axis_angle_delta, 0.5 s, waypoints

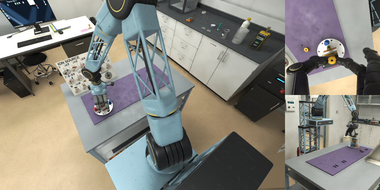R 615 64 144, 0 -1 -100, -90 43 0, 20, tips 0 -24 158, 30 101 173, 0 19 160, -30 100 174. Base. Camera 1 159 914, 49 -36 -80, -59 -81 0

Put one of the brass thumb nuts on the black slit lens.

position: -0.7 2.6 -0.3; rotation: 0.03 0.02 1.00 3.3; gripper: 0.5; thumb: 0.0 0.3 -0.1; index: 0.0 0.1 -0.1; middle: 0.0 -0.6 -0.3; ring: 0.0 0.1 -0.1
